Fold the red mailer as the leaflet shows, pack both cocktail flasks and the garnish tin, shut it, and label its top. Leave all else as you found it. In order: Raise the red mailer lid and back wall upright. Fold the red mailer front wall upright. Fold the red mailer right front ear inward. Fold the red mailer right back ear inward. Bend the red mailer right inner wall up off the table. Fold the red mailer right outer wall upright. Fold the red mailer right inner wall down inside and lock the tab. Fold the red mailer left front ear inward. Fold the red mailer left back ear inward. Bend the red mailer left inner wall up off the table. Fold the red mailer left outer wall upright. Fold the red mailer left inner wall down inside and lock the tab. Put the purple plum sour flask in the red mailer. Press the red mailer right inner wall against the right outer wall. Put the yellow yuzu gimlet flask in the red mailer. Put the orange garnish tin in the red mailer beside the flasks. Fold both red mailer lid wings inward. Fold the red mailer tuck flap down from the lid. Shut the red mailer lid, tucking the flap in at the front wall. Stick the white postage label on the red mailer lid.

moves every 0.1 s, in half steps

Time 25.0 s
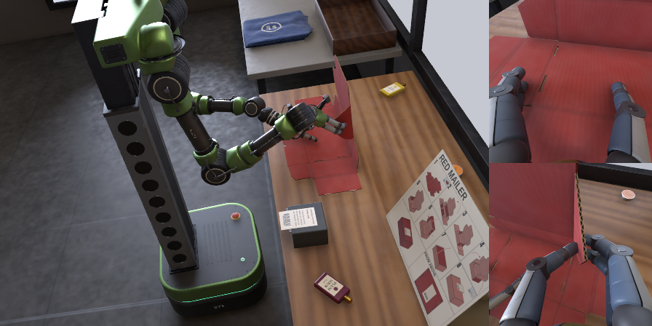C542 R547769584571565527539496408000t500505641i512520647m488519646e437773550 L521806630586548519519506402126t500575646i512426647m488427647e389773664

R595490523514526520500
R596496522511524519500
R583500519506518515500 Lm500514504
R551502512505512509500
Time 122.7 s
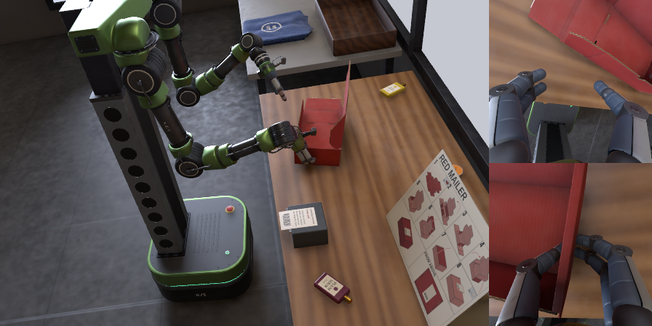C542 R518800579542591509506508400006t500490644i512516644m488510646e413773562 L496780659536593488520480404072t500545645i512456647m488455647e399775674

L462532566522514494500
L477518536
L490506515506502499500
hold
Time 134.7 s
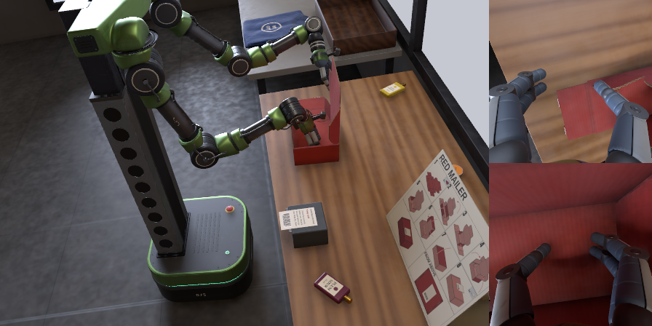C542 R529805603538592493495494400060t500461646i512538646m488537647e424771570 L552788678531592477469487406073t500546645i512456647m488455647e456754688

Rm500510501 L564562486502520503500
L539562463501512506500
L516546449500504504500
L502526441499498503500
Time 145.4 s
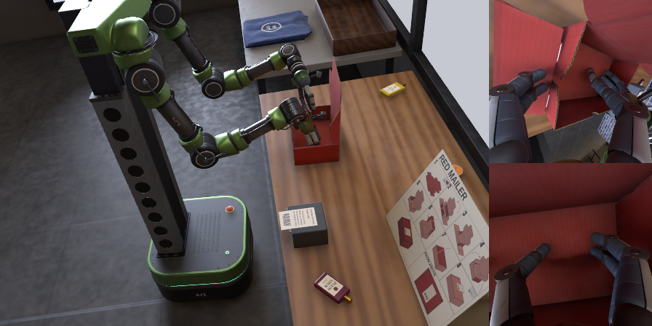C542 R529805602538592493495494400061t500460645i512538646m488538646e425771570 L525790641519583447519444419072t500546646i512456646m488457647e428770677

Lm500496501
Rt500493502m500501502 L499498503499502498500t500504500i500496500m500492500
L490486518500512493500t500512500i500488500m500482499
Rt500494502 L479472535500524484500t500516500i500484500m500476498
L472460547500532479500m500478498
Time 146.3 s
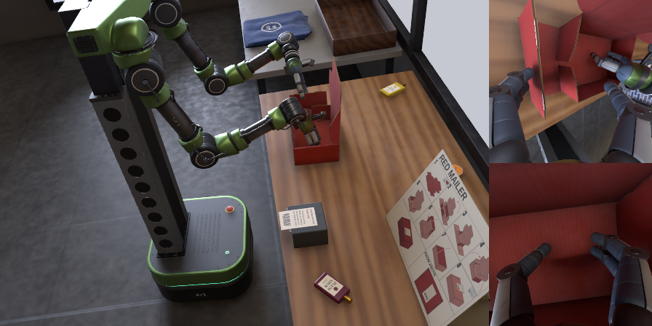C542 R529805603539592493495495400060t500461646i512538646m488538647e424771570 L519783655518580442490443418110t500562646i512439647m488430645e430769682

Rt500493500 L498558548494508506500m500509502
L503570521490504511500
L502564496486502513500m500503500
Rt500494501m500500501 L503544477485502511500
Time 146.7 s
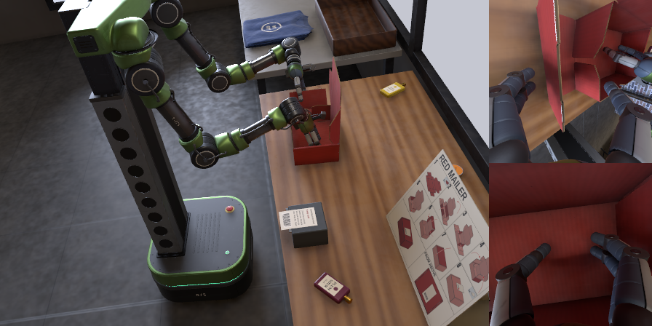C542 R529805603539592493495494400061t500461645i512538646m488538647e425771570 L518792661513577438489439422106t500562646i512439647m488438647e432768684

Rt500494501 L503522466487502505500
L502500460489502502500
L499482459489502497500
L497466460487502494500
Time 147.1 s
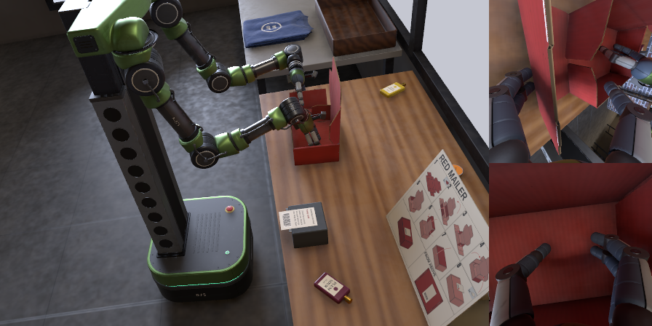C542 R529805603538592493495494400060t500461645i512538646m488539647e425771570 L518795655510572431490432427109t500562646i512435645m488436646e432768683

Rt500494501m500499500 L494456457484502489500
L493454453479504487500i500509503m500509503
L492456447476506486500i500513504m500514504
R496528498498500504500m500496500 L494462439471508487500i500517505m500518505
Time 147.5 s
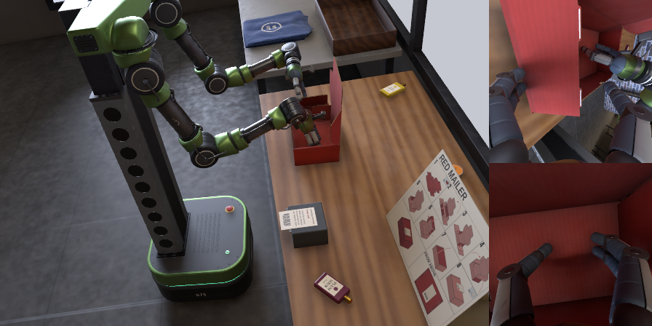C542 R529805603539592493495494400059t500464645i512538646m488542647e425771570 L517786650514566426484428433118t500562646i512427643m488426642e429769682

Rt500490501 L494470434468508489500i500521505m500522506
Rt500488501m500493500 L495488445473508493500i500521505m500523506
Rt500488501m500494500 Li500516503m500509502
Rm500494501 Lm500501500
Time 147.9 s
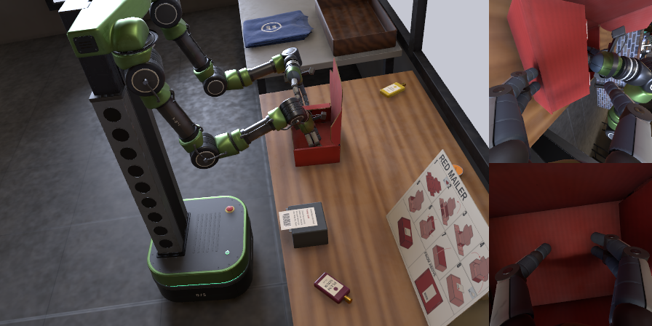C542 R529805602539592493495495400061t500461645i512538646m488539646e425771570 L517781640514555418477421443099t500562646i512445648m488446648e428770680

R495528499 Li500505501m500497500
Li500503500m500495499
Lt500496500i500500499m500501499
Rt500492502m500495501 L503502498497500499500t500488500i500496499m500508499
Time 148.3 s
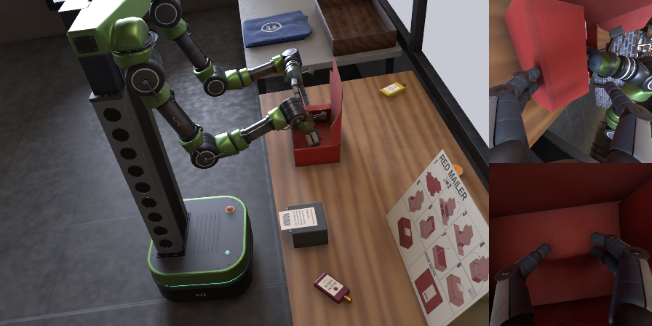C542 R529805602539592493495494400061t500461645i512538646m488538646e425771570 L517781640514553417477420445100t500562646i512447648m488443648e429770680

L506502494496500500500i500496499m500510499
L506504494t500489500m500511500
L505506497t500489500m500497500
L504506500t500488500m500496500
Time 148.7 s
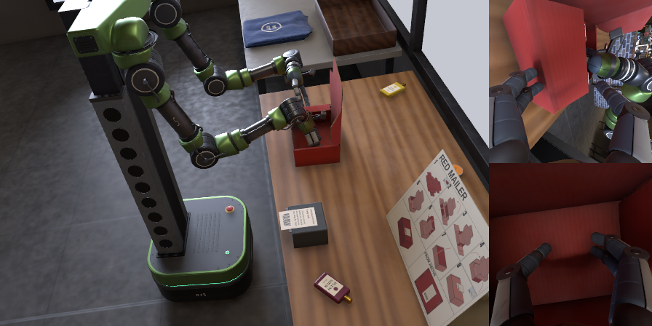C542 R529805602539592493495495400060t500461646i512538646m488539647e425771570 L517782640514552416477419446084t500547646i512443647m488450647e429770680

Rm500494501 L504508500t500501500i500501500m500501500
L503508501t500499500i500504501m500508500
L503508501
L503508501t500496499i500506500m500509500
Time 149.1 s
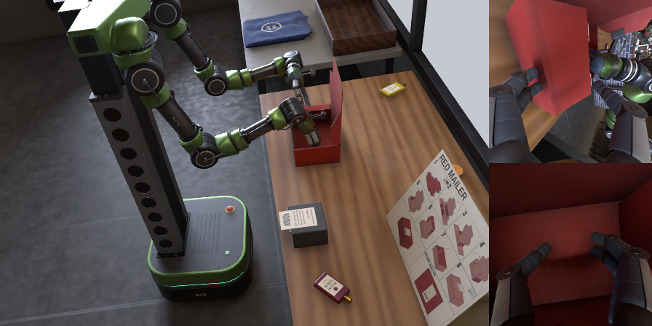C542 R529805602539592493495494400060t500461646i512538646m488538647e425771570 L518783640514552416477419446079t500543646i512445647m488450646e430769680

Rm500494500 L503508501t500496499
L503506501t500496499i500504499m500507500
L503506501t500495500i500504500m500508500
Rm500493500 L503506501t500495500i500505500m500508500
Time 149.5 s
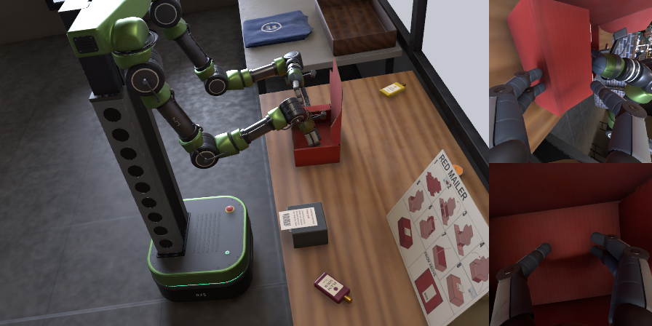C542 R529805602539592493495494400060t500461646i512538646m488538647e425771570 L518784640514552416477419446069t500539645i512450647m488455646e430769680

L504508502t500496500i500505500m500508500
L504508502t500496500i500505500m500508500
Rt500492500 Lt500496500i500504500m500508500
L503506501t500496500i500504500m500507500
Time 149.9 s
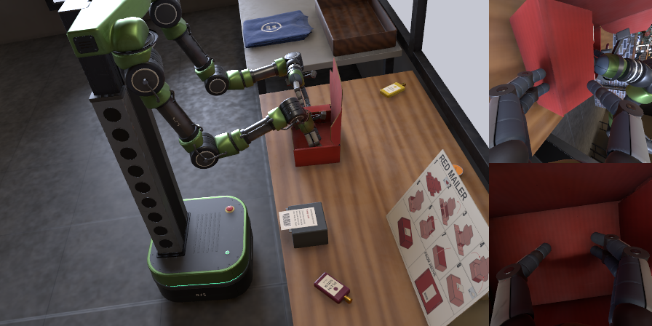C542 R529805602539592493495494400060t500461646i512538646m488538647e425771570 L518785641514552416477419446058t500534645i512456647m488461646e430769680

L503506501t500496500i500504500m500507500
Rm500493500 L503506501504498500500t500497500
L501504497508496498500t500505501i500506500m500501500
L499504494517494497500
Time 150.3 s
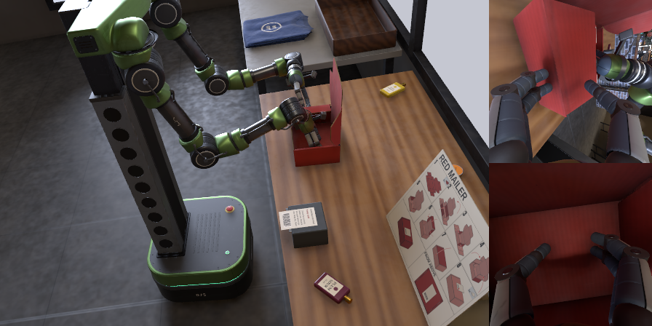C542 R529805602538592492495494400061t500461645i512538646m488538647e425770570 L519786641515554417477420444051t500531645i512460647m488465647e430769680

Rt500493501 L499504491525492495500
L499508487534490494500
L500508484538488494500i500502500
L500510484541488495500
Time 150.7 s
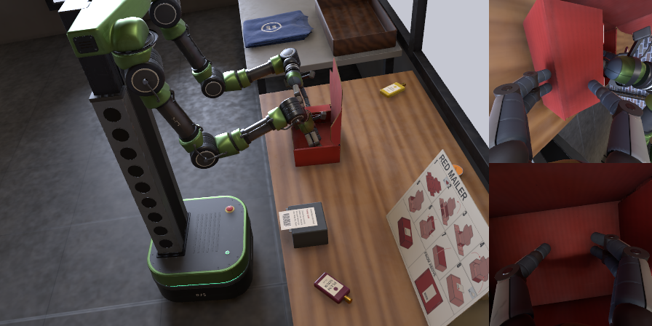C542 R529805602538592493495494400061t500461645i512538646m488538647e425770570 L519787639522568430479433429055t500536646i512463647m488464646e426771678

L501510486541486495500
Rt500493502 L502512487542486492500i500502499m500501500
L502512487540486493500
Rt500494502 L502508492527490495500
